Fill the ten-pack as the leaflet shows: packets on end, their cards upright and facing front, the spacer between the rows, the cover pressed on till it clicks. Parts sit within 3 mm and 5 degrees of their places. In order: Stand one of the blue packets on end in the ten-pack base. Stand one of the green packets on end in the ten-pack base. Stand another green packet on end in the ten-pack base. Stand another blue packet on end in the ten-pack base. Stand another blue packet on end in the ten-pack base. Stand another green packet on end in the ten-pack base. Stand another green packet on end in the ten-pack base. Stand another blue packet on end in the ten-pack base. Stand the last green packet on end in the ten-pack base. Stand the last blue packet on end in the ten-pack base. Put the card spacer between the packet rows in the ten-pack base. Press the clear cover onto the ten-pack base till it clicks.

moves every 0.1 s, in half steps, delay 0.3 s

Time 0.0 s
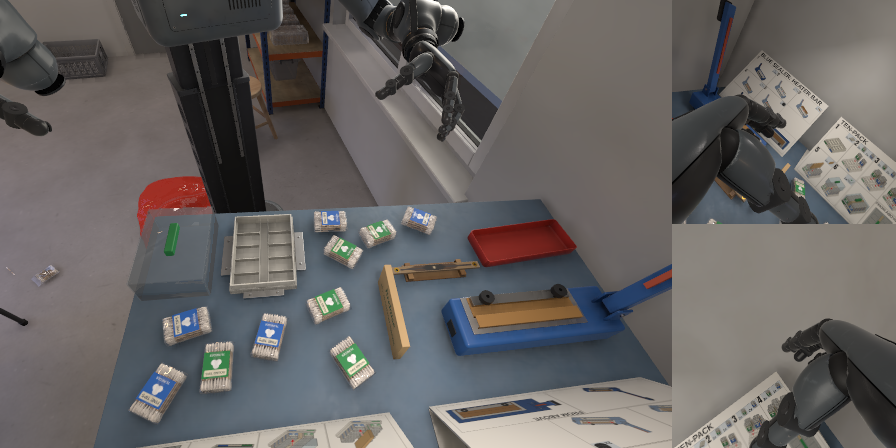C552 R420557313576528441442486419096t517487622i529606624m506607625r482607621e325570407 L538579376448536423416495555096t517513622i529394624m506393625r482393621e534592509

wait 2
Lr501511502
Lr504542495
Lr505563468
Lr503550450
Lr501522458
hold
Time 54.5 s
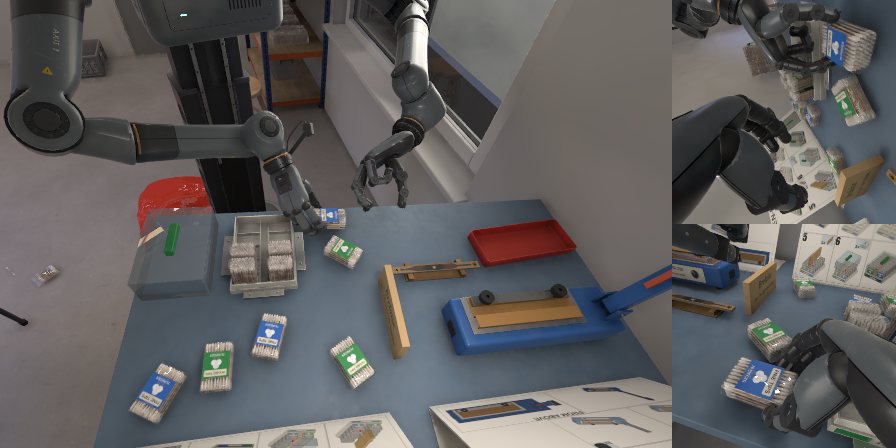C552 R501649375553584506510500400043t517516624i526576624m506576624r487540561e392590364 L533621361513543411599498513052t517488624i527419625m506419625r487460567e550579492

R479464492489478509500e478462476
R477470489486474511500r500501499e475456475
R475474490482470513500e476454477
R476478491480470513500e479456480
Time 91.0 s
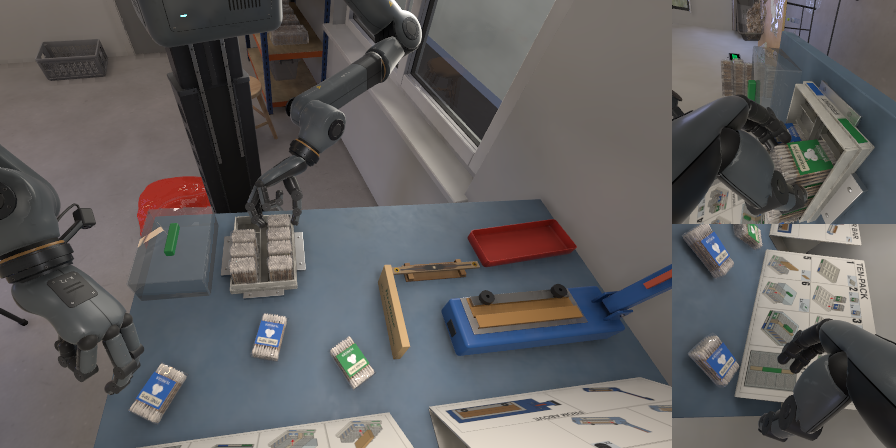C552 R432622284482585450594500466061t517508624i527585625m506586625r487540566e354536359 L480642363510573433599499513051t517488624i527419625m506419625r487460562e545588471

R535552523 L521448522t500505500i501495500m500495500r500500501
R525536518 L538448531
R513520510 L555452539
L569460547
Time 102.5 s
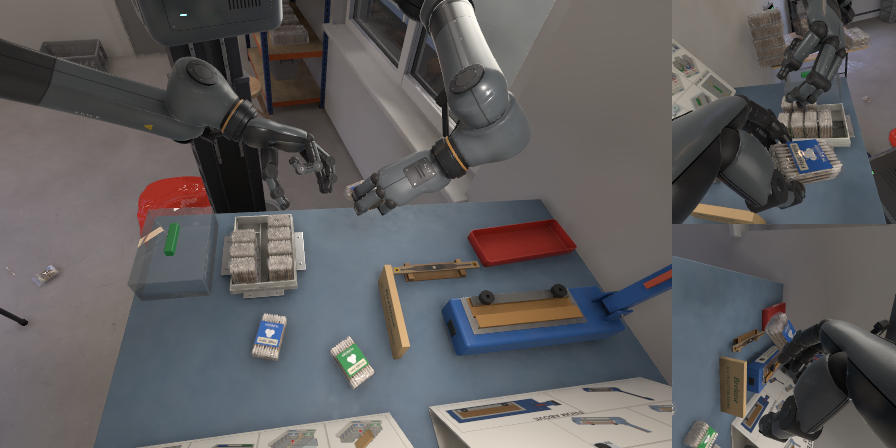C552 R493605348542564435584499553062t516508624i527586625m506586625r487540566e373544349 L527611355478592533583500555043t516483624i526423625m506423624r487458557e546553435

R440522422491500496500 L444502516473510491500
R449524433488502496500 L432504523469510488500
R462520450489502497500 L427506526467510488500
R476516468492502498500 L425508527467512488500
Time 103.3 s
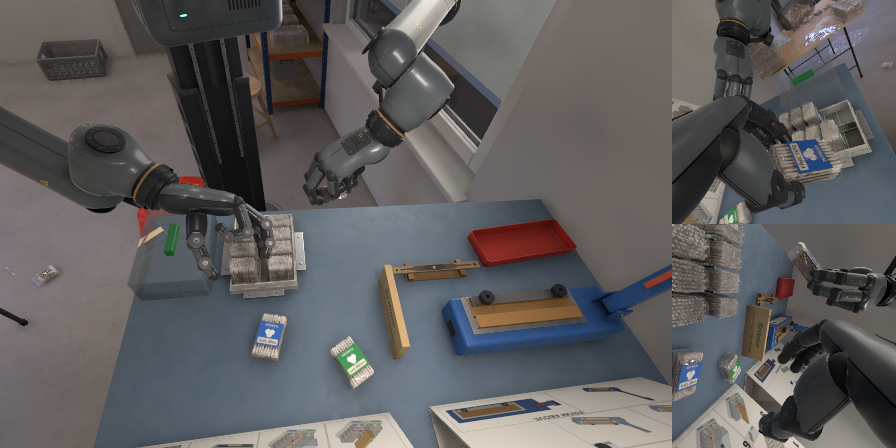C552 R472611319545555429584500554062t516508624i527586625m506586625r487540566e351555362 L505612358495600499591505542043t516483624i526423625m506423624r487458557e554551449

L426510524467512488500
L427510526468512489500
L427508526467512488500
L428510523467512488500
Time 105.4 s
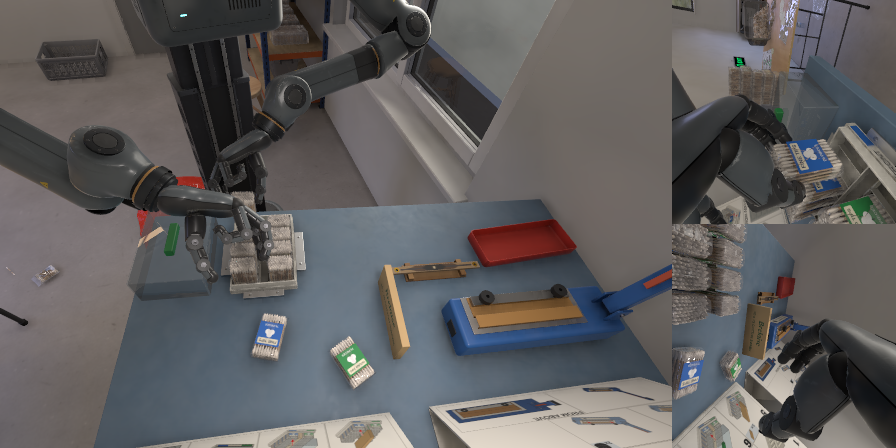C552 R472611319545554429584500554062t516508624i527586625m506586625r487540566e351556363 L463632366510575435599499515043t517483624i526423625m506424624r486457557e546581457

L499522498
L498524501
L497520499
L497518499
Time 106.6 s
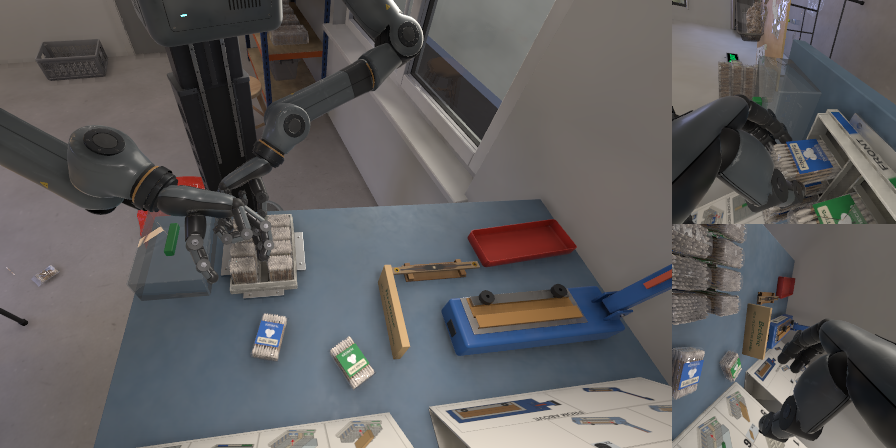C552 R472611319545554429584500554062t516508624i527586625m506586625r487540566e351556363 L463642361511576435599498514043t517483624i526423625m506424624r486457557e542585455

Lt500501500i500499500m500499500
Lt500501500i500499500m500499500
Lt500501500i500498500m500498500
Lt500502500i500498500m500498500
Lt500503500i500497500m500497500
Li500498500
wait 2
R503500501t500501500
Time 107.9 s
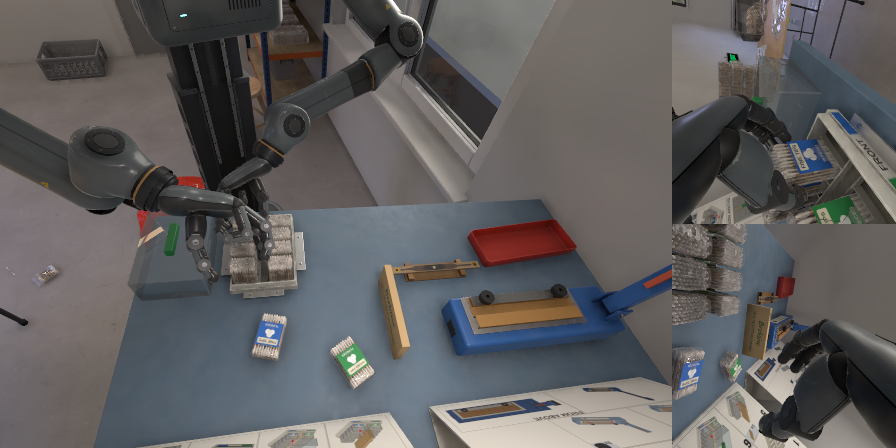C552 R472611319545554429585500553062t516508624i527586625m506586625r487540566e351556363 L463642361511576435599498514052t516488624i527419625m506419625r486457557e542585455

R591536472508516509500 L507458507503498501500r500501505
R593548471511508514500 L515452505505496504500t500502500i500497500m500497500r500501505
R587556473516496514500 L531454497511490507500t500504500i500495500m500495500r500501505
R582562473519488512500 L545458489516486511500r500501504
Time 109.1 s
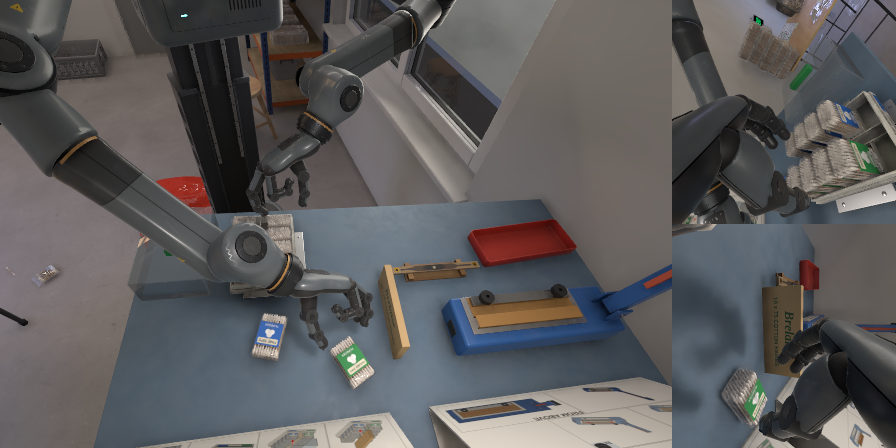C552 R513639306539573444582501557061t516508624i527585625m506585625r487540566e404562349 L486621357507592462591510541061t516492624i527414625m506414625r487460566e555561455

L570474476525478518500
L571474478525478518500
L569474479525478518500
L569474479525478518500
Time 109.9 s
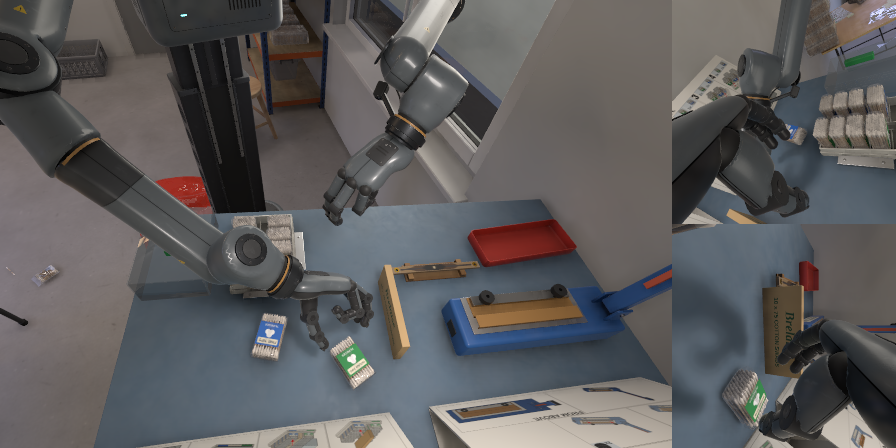C552 R513640306539573444582500557061t516508624i527585625m506585625r487540566e405563349 L517610348487599498568511573061t516492624i527414625m506414625r487460566e556550452

L566478481523480514500e483488457
L558480483520482514500e481488458
L543486486513488510500
L525492492509492506500
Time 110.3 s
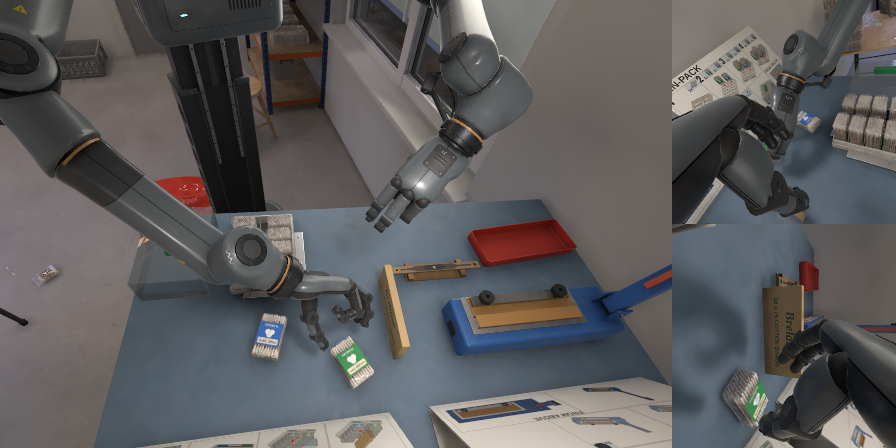C552 R513640306539573444582500557061t516508624i527585625m506585625r487540566e405563349 L534604343471595513552504585061t516492624i527414625m506414625r487460566e552549443

L512496497
hold
hold
hold
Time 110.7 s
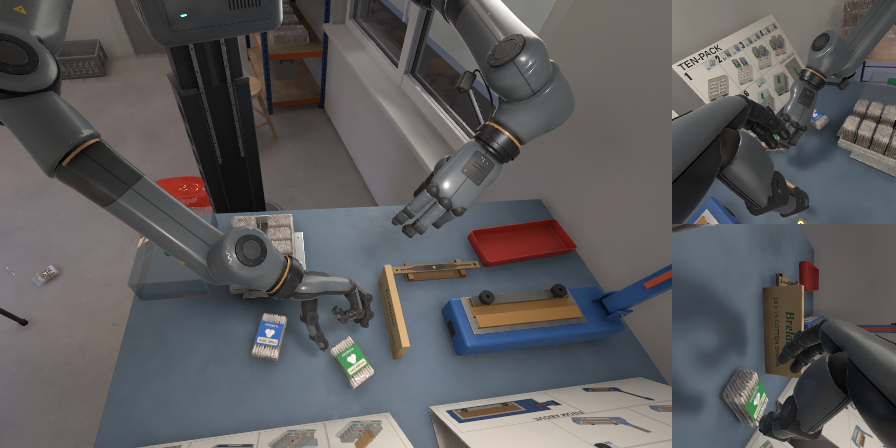C552 R513640305539573444582500557061t516508624i527585625m506585625r487540566e405563349 L540602341465592518546500589061t516492624i527414625m506414625r487460566e549548438

R501510497
R501522494
R502532492502500499500
R504538488 L500498500
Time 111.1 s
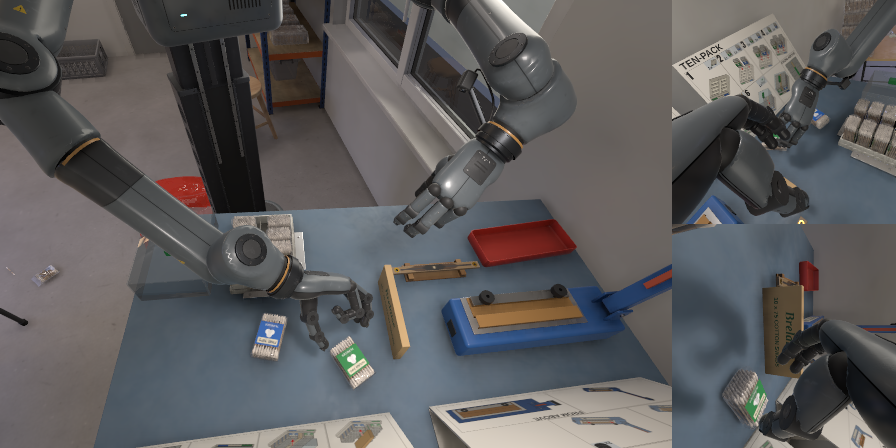C552 R513640305539573444582500557061t516508624i527585625m506585625r487540566e405563349 L540601342465592518546500589061t516492624i527414625m506414625r487460566e549548438

R505540490
R506536491
R505528492
R502518496
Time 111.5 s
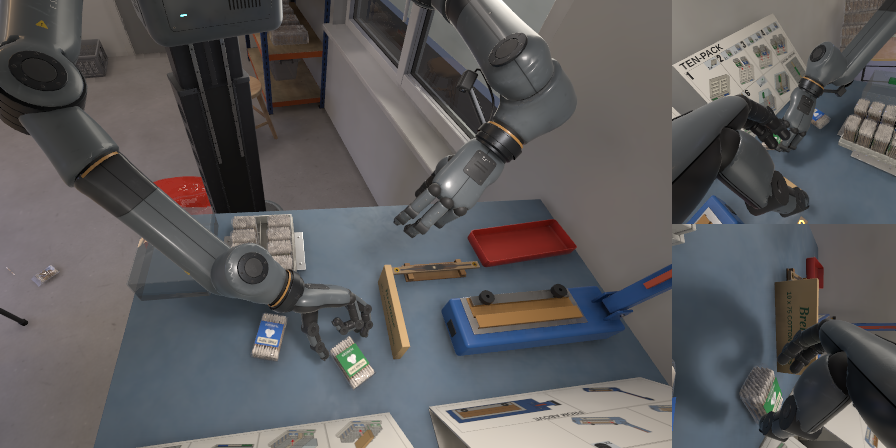C552 R514647303540574445582499557061t516508624i527585625m506585625r487540566e408569352 L540601341465592518546500589061t516492624i527414625m506414625r487460566e549548438

R502508499
hold
hold
Rt500503500i500497500m500497500 L500500500
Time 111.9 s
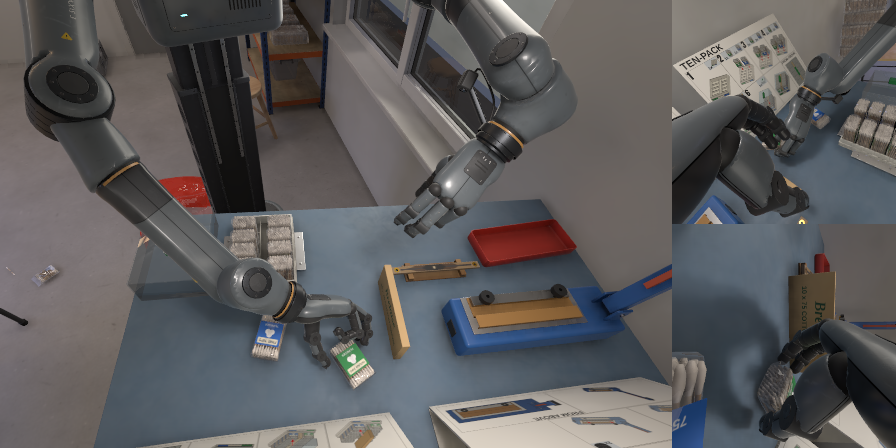C552 R515653302540574445582499557061t516508624i527585625m506585625r487540566e413574356 L540601341465592518546500589061t516492624i527414625m506414625r487460566e549548438

Rt500505500i500495500m500495500
Ri500495500m500495500
Rt500504500i500495500m500495500
Rt500504500i500495500m500495500
Rt500504500i500495500m500495500
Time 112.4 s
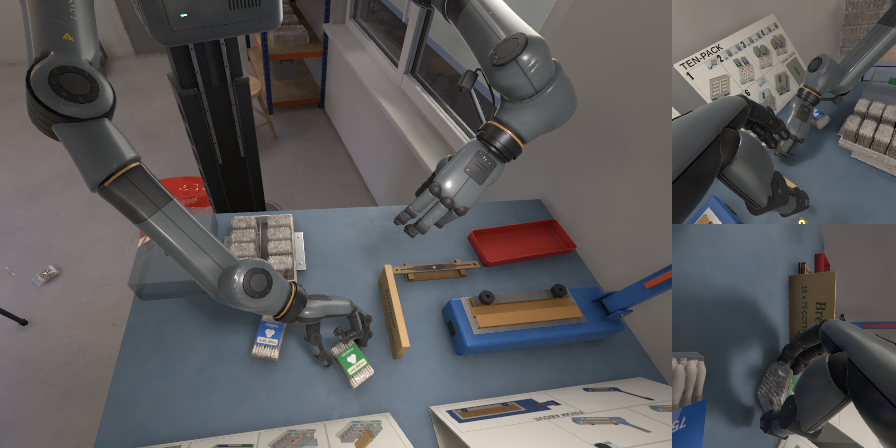C552 R515653302539573445582499557054t516512624i527581625m506582625r487540566e414574356 L540601341465592518546500589061t516492624i527414625m506414625r487460566e549548438

Rt500499500i500495500m500495500
Rt501502500i500499500m500499500
Rt501510499i500497500m500497499r500500499
Rt501517498i500495499m500495498r500500497
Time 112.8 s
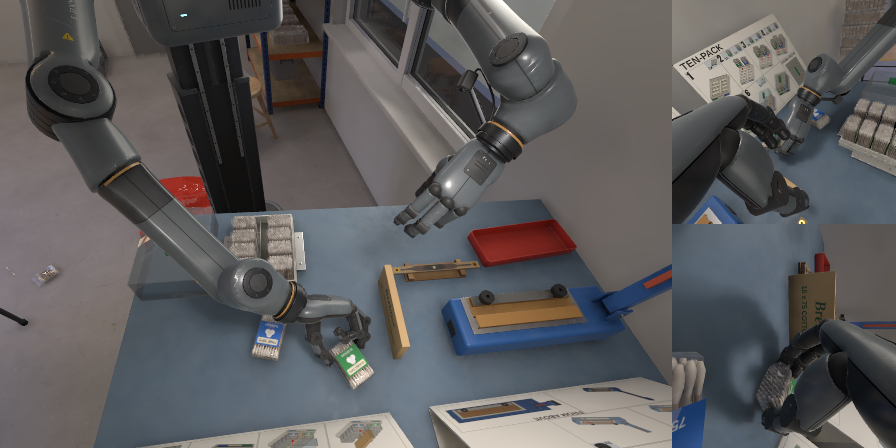C552 R515653302539573445582499557046t516514624i526576625m506577625r487540566e414574356 L540601341465592518546500589061t516492624i527414625m506414625r487460566e549548438

Rt501517498i500493499m500493498
R497492502t501517497i499491498m500491497r500500497
R496482505m500491498r500500497
R495468510500498500500
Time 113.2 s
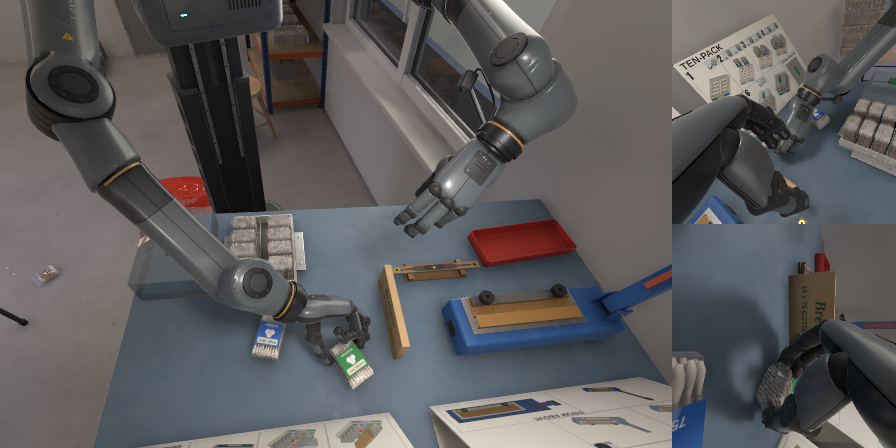C552 R515653302539573445582499557044t516516624i526576625m506576625r487541564e414574356 L540601341465592518546500589061t516492624i527414625m506414625r487460566e549548438

R494458520499496498500r500500497
R498450534497492495500
R504448549492488491500r500501497
R509450565488482488500
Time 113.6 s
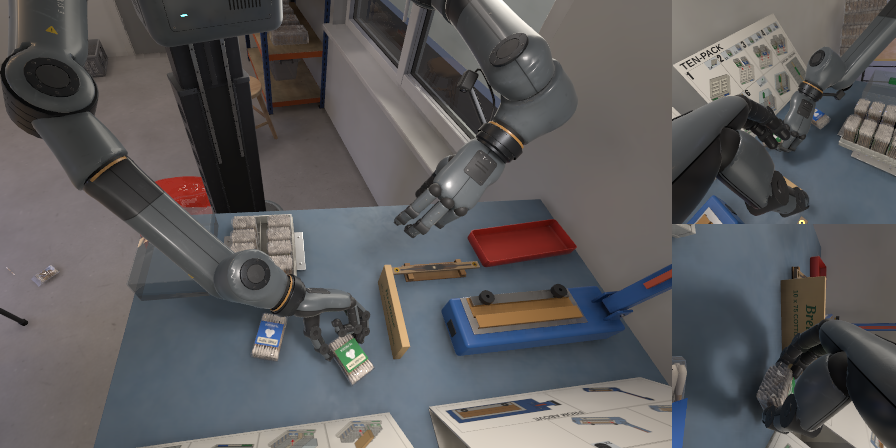C552 R514648304540573445582499558043t516516623i526575624m506576625r487541561e410571353 L541601341465592518546500589061t516492624i527414625m506414625r487460566e549548438

R513450579486476485500
R517452586484474482500r500501499
R520452586484474482500
R520452586484474482500
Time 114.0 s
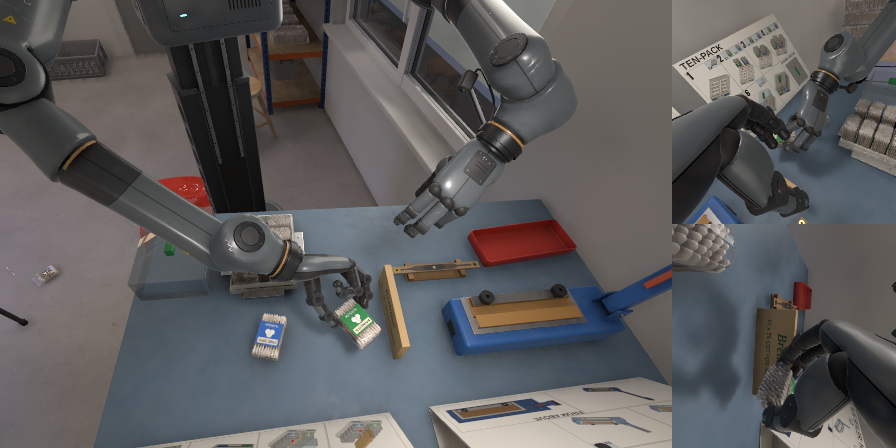C552 R516636316551566445575498567043t516516623i526575624m506576625r487541558e400567350 L540601341465592518546500589061t516492624i527414625m506414625r487460566e549548438

R521454583484474482500
R519458577484476482500
R517462569486478485500
R511472552491484489500
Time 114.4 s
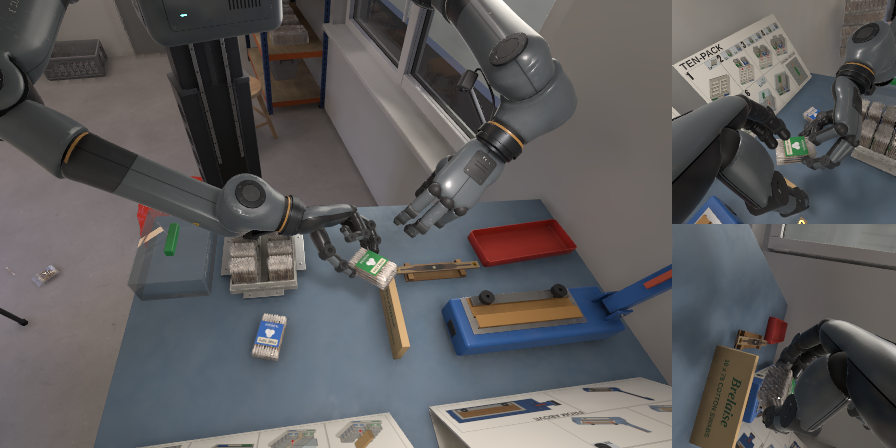C552 R521623337572549450558498582043t516516623i526575624m506576625r486542557e391573353 L540601341465592518546500589061t516492624i527414625m506414625r487460566e549548438

R508480533495488491500
R505492516
hold
hold
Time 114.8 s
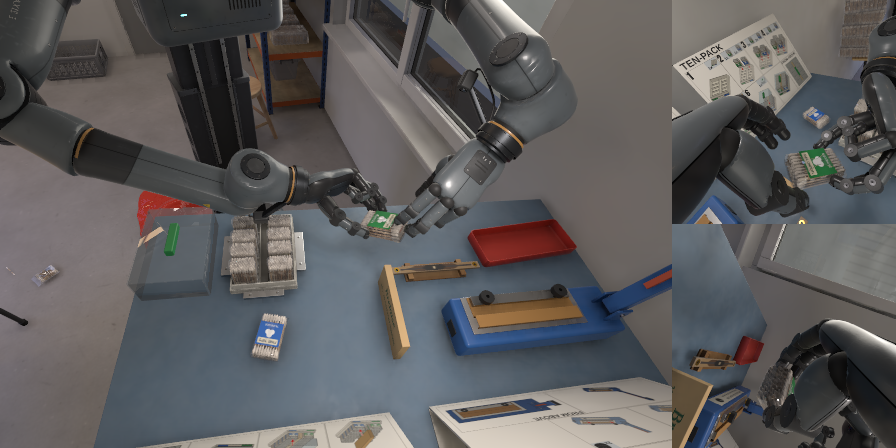C552 R524616349581538456548500588043t516516623i526575624m506576625r486542557e390575354 L540601342465592518546500589061t516492624i527414625m506414625r487460566e549548438

hold
L499508503501498502500
L498518504500498504500
L495528503
L493532504499500503500t500498500i500502500m500502500
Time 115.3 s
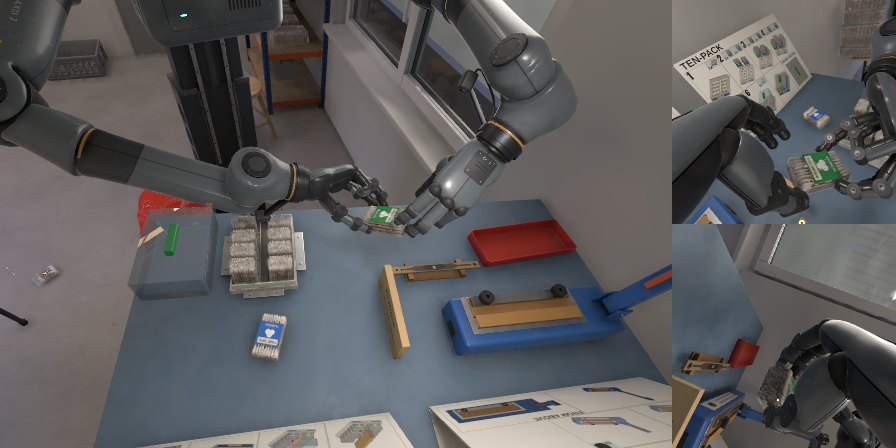C552 R525616350582537457546500589043t516516623i526575624m506576625r486542557e390576354 L540601341465592518546500589061t516492624i527414625m506414625r487460566e549548438

L490532506t501496500
L487528506t500499500m500502500
L491522505t500496500i500502500m500503500
L495514503t500501500i500501500m500501500
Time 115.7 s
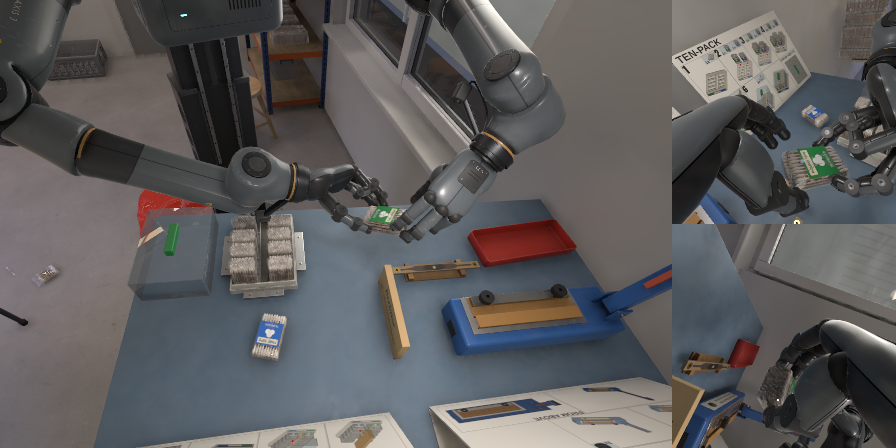C552 R525616350582537457546500589043t516516623i526575624m506576625r486542557e390576354 L540607342463591518545501589060t516492624i527415625m506414625r487460566e549551439

L497506502t500501500
hold
hold
Lt500498500i500503500m500503500
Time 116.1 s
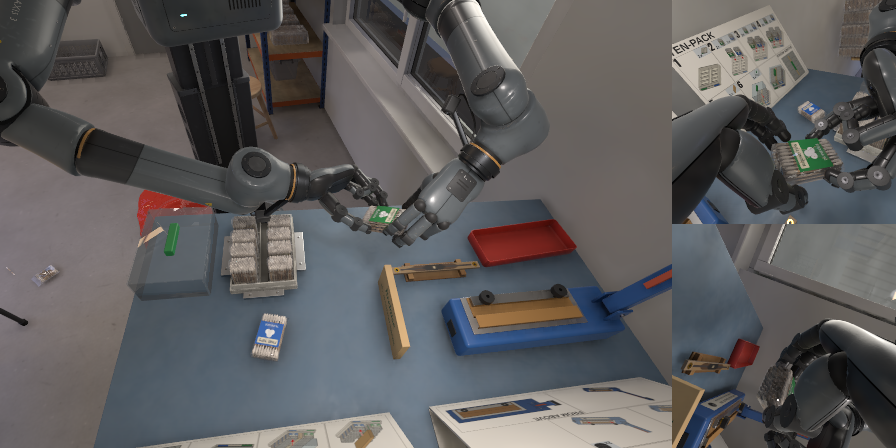C552 R525616350582537457546500589043t516516623i526575624m506576625r486542557e390576354 L538612343462591518545501589054t517489624i527417625m506417625r487460566e549554440

Lt500496500i500505500m500505500
Lm500505500
Lt500496500i500505500m500505500
Lt500496500i500499500m500500499
Lt500496500i500499500m500499500
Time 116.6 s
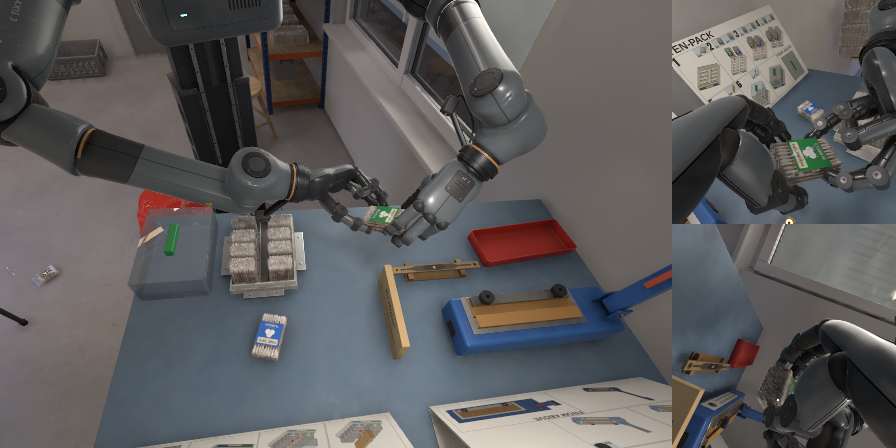C552 R525616350582537457546500589043t516516623i526575624m506576625r486542557e390576354 L537612343462591518545501589052t517488624i527420625m506419625r487460566e549554440

Lt500496500
Lt500496500
Lt500497499i500503499m500503499
Lt501492498i500506499m500506498r500500498
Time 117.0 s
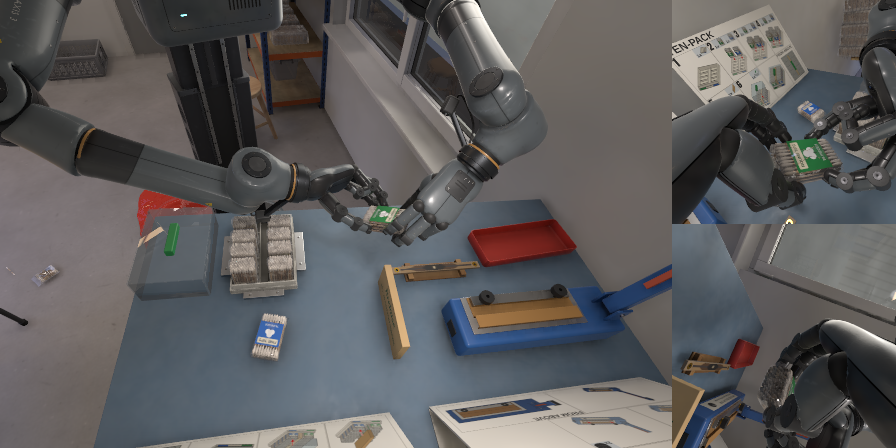C552 R525616350582537457546500589043t516516623i526575624m506576625r486542557e390576354 L537612343462591518545501589047t517484624i527420625m506420625r487460566e549554440

Lt501486497i499508499m500509498r500500497
Lt501485498
Rt502513498i500494499m500493498 Lt501485498i499508500m500508499r500500497
Rt501504500i500498500m500498500 Lr500500497
Rt500499500i500501500m500501500
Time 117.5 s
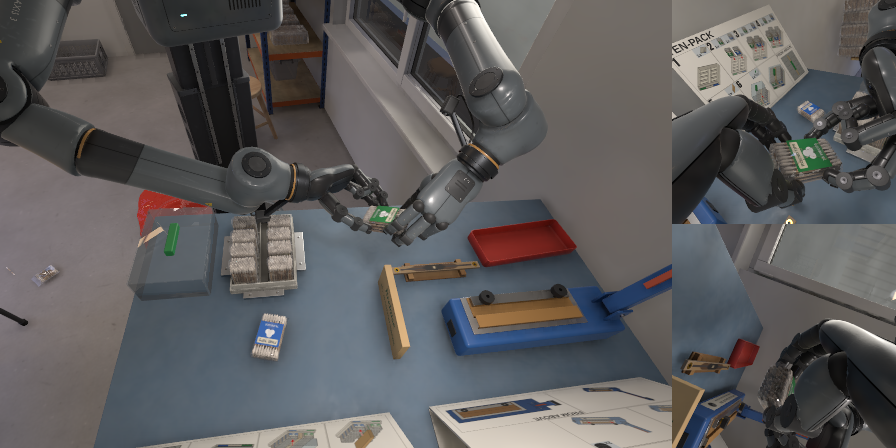C552 R525616350582537457546500589043t516516623i526575624m506576625r486542557e390576354 L537612343462591518545501589043t517481623i526421624m506421624r487460564e549554440

Ri500501500m500501500 Li499509499m500509498r500500497
Rt500498500i500502500m500502500
Rt500498500i500502500m500502500
Rt500495500i501505500m500506500r500499501 Li499508499m500508498r500499498
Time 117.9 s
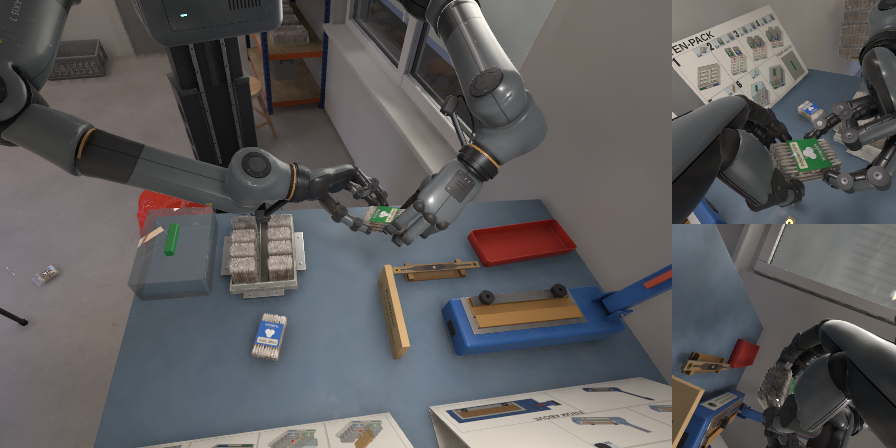C552 R525616350582537457546500589046t516515624i526577625m506577625r486542557e390576354 L537612343462591518545501589043t517481624i526422625m506421625r487460561e549554440

Rt500494500i501507500m500508500r500499505
Rr500499505
Rr500499506 Lr500499499
Rt501499500r500499505
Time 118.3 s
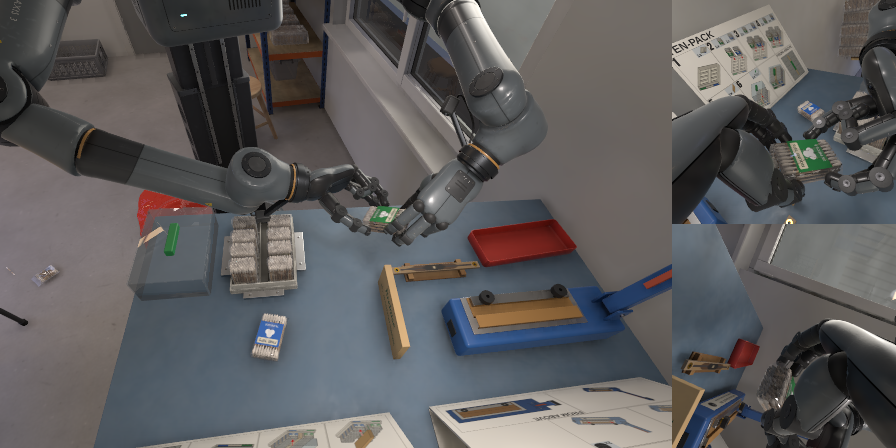C552 R525616350582537457546500589054t516511624i527581625m506582625r487542558e390576354 L537612343462591518545501589043t516482624i526422625m506422625r487459558e549554440

Ri500501500
R498500501r500500502
R491498505
R480496510
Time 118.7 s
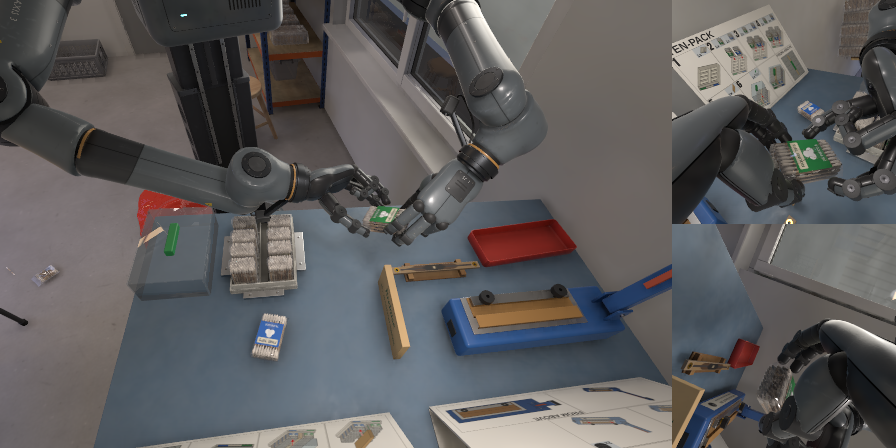C552 R525616350582537457546500589062t517508624i527585625m506586625r487540566e390576354 L537612343462591518545501589043t516482624i526422625m506422625r486458557e549554440

R467492515
R457490517500504500500t500501500i500499500m500499500
R454492509504510500500
R458494497508516502500
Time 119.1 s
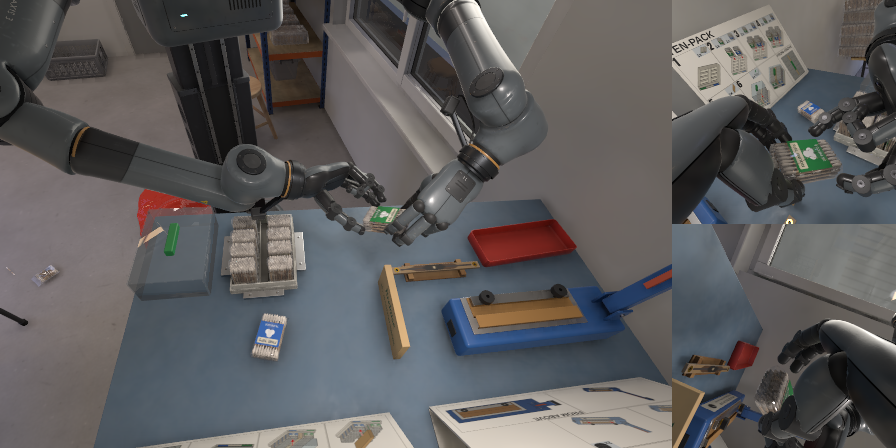C552 R521615352582538457546500589062t517508624i527586625m506586625r487540566e386575354 L538612343462591518545501589043t516482624i526422625m506422625r486458557e549554440

R465498484511524503500
R471502476514530503500 L502500499
R474506469515532502500 L505498497
R475508466515532502500 L507494496
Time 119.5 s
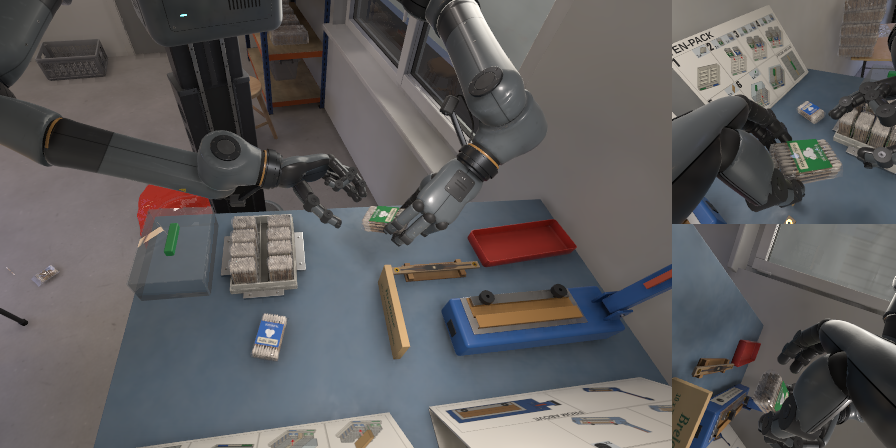C552 R512613352578540451554496584061t517508624i527585625m506585625r487540566e378575356 L537612343462591518545501589043t516482624i526422625m506422625r486458557e549554440

R473510467515534505500 L507490500499502498500
R473512467516534507500 L501486506496504498500
R473516467516532507500 L483482522489508493500e525484536
R476520468515530505500 L461480543484514489500e537478564
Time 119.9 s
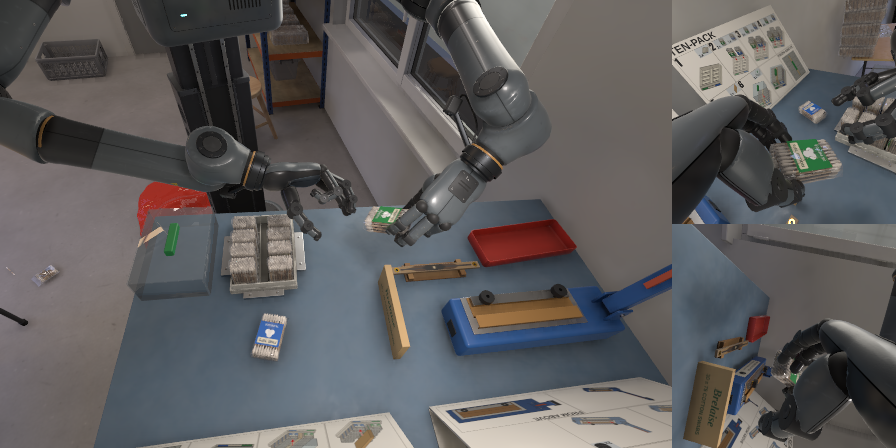C552 R506615344563549439573489567061t517508624i527585625m506585625r487540566e372578359 L539611343463591518545502589043t516482624i526422625m506422625r486458557e549554439

R476520468516532507500 L439478561480518486500e539478579
R473520467517532508500e501496497 L425480569478520483500e535478584
R472520466517530508500e501492494 L421484570475522482500e525476579
R473526463517530508500e504496495 L420490565476522484500
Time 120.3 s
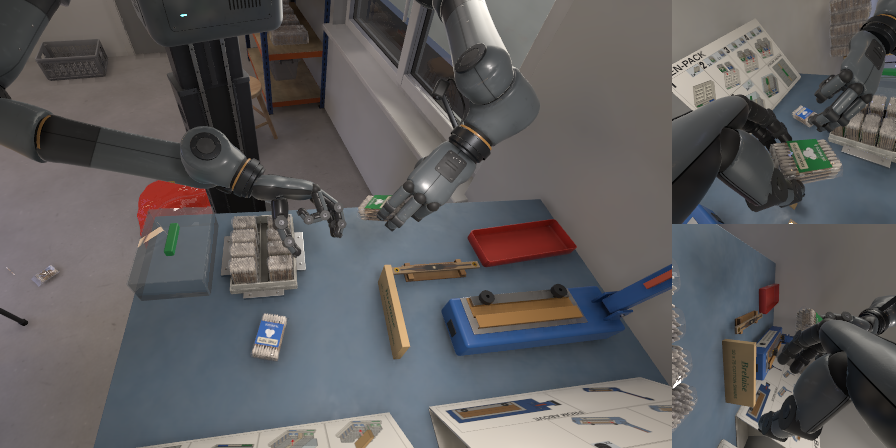C552 R499620336544560433588486546061t517508624i527585625m506585625r487540566e370579361 L533608349470595512553506585043t516482624i526422625m506422625r486458557e554550447

R475530464517530508500 L425498558476522484500
R475532464516530511500 L430504550475522482500
R474534462516530511500 L436512544475522482500
R475536464516530511500 L439516542477522481500
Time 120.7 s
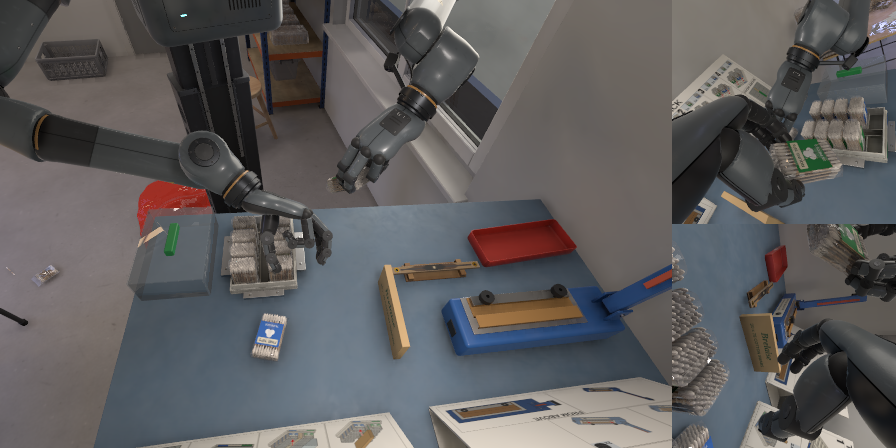C552 R493626328525571434597487522061t517508624i527585625m506585625r487540566e370578360 L517605363484599497567513573043t516482624i526422625m506422625r486458557e560545464

R476538465516528511500 L440518539475524482500
R479534470515522509500 L442520536476524484500
R484526477511516507500 L444524535475522482500
R489516486508512505500 L448528530475520482500
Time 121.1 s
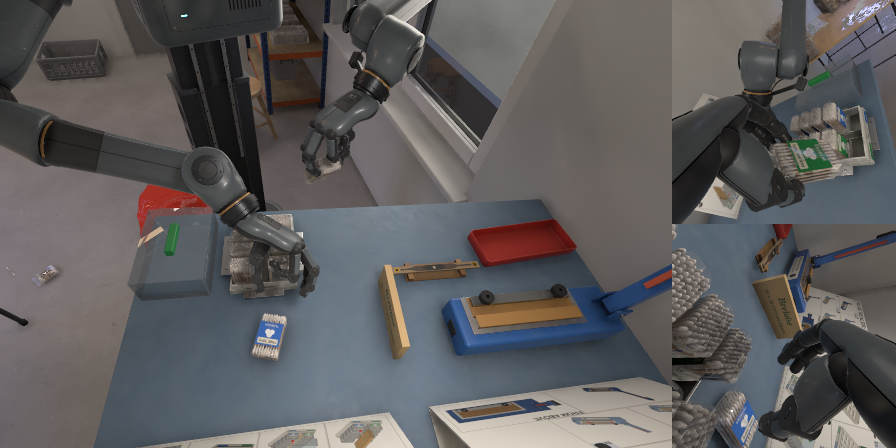C552 R486634320504580441600494498061t517508624i527585625m506585625r487540566e373579359 L503607372497598480580514558043t516482624i526422625m506422625r486458557e561544472

L451534523475522482500
R499500498 L456540516474522481500
L459546509472522482500
L464550503473522483500
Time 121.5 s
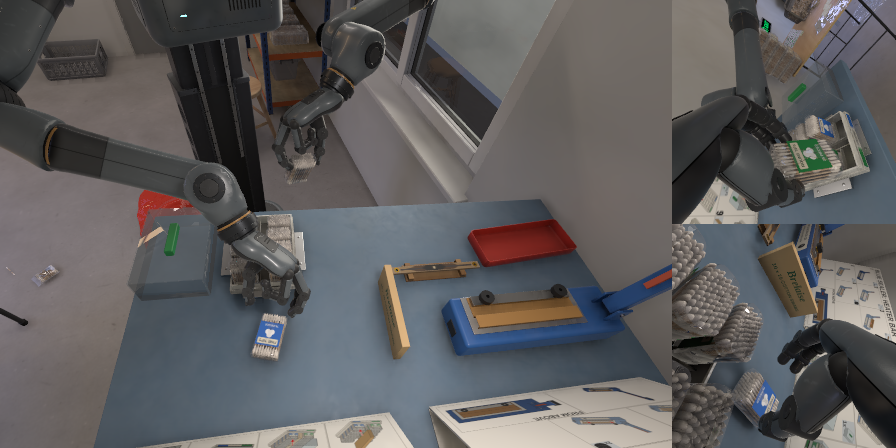C552 R483639316493585448599500486061t517508624i527585625m506585625r487540566e376579359 L491613379505592462590512541043t516482624i526422625m506422625r486458557e560549476

L471552499476520484500
L476550496479518485500
L482538497484514489500
L487522498490508492500
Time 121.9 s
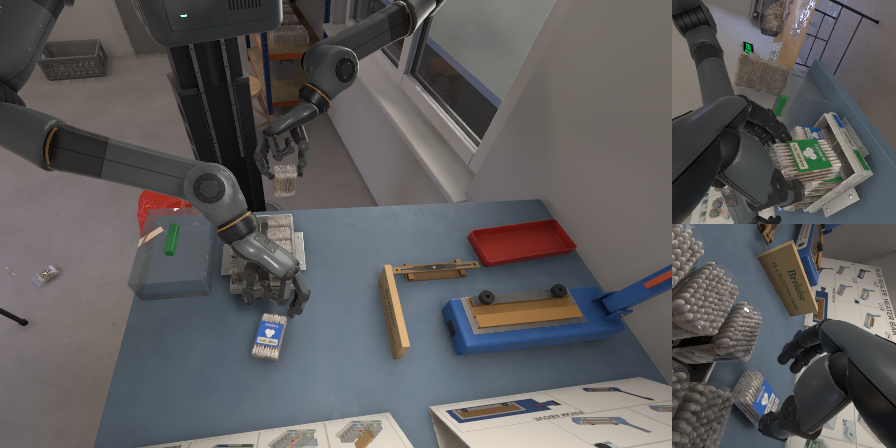C552 R483639316493585447599499486061t517508624i527585625m506585625r487540566e376579359 L482624379509581442598504521043t516482624i526422625m506422625r486458557e557566477

L494510501495504496500
L498504501
hold
hold
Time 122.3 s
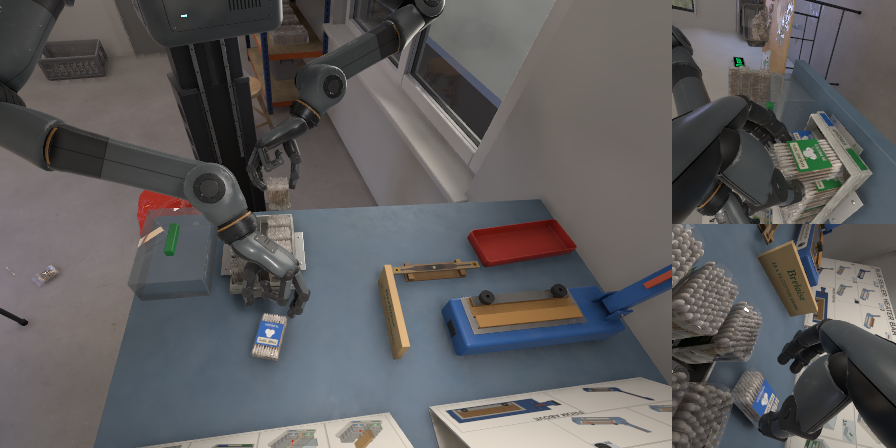C552 R483639316493585447599499486061t517508624i527585625m506585625r487540566e376579359 L479630379509575434599500514043t516482624i526422625m506422625r486458557e555572477

L501502483503498501500
L502504466506498501500
L501508464
L501510471
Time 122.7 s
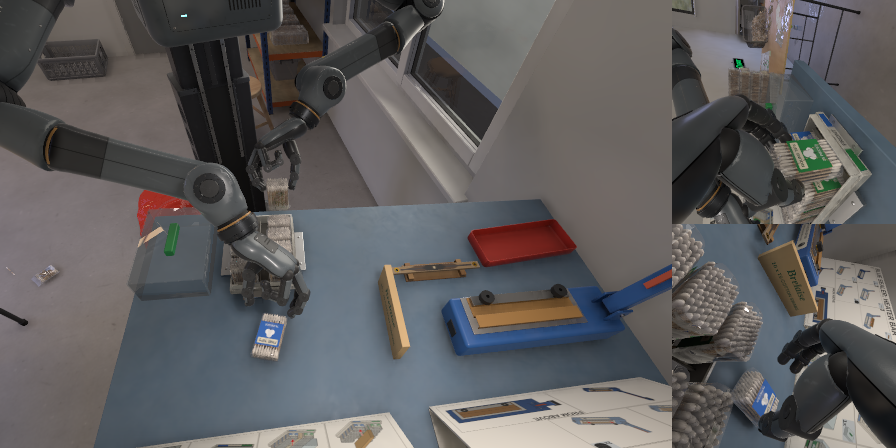C552 R483639316493585447599499486061t517508624i527585625m506585625r487540566e376579359 L479631378509575434599500514043t516482624i526422625m506422625r486458557e555572477

L501512486
L501514497
L499516503
L499518503
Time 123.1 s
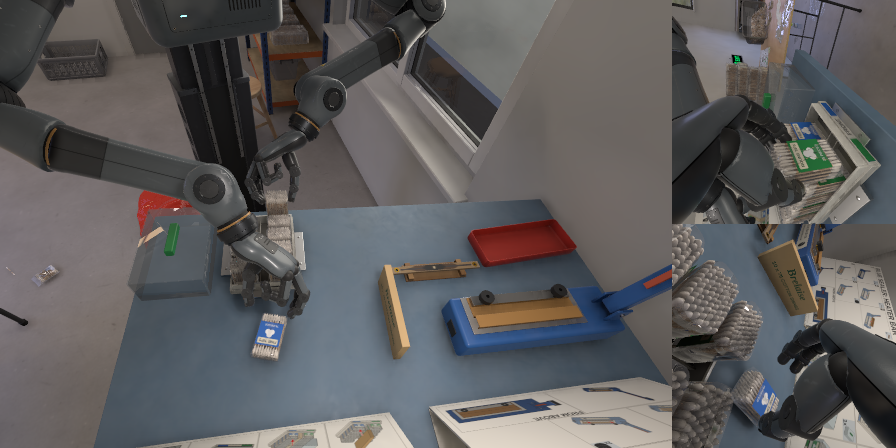C552 R483640316493585447599499486061t517508624i527585625m506585625r487540566e376579359 L480633371509576436599500514043t516482624i526422625m506422625r486458557e554573469

L502520503
L505520504
L503520505
L499518503
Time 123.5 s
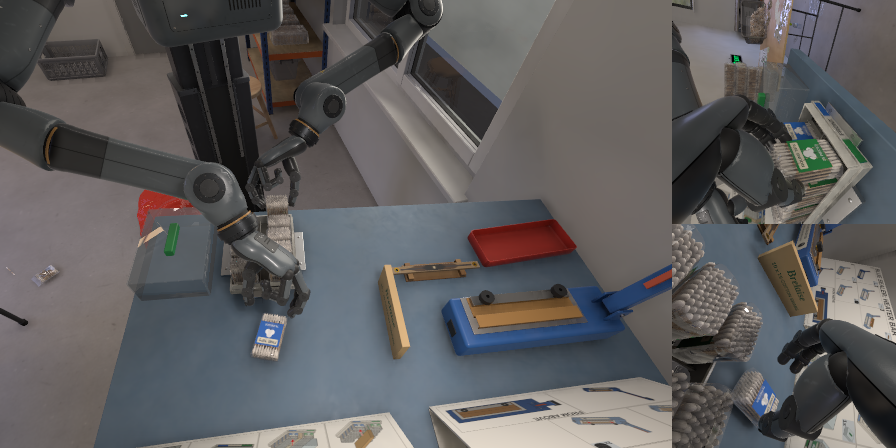C552 R483639316493585447599499486061t517508624i527585625m506585625r487540566e376579359 L479636372509576436599500514043t516482624i526422625m506422625r486458557e553574470

L500514500
L499510498
L499506498
hold
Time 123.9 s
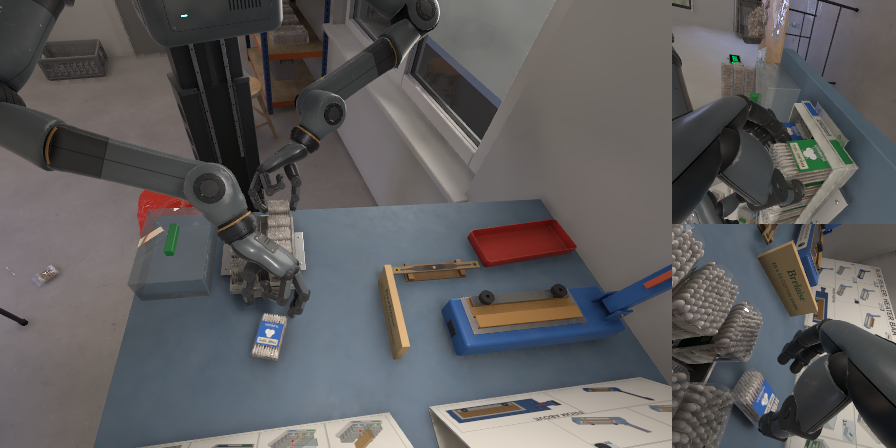C552 R483639316493585447599499486061t517508624i527585625m506585625r487540566e376579359 L480641372509576436599500514043t516482624i526422625m506422624r486458557e552577471

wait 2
L500500500t501492499i500504499m500504499
Lt499500500i500501500m500501500
Lt500501500i500499500m500499500
Lt500501500i500498500m500498500
